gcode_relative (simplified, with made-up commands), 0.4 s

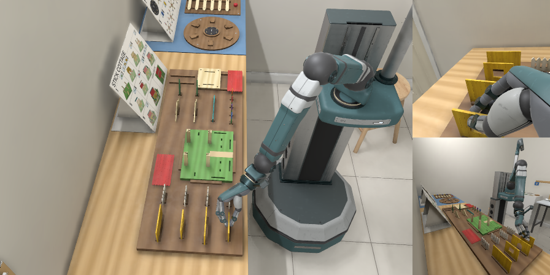R 552 -451 86, 75 -1 -66, -1 -100 0, 0, tips 15 38 124, 21 53 125, 4 54 125. Base. Camera 1176 -503 1258, -65 -3 -76, -5 100 1

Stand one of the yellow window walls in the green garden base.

G91 G1 X0.0 Y-0.2 Z25.6 A0.0 B0.0 C0.0 S0.1
M100 (index) 0.5 -1.2 -0.3
M100 (middle) 0.0 -1.2 -0.5
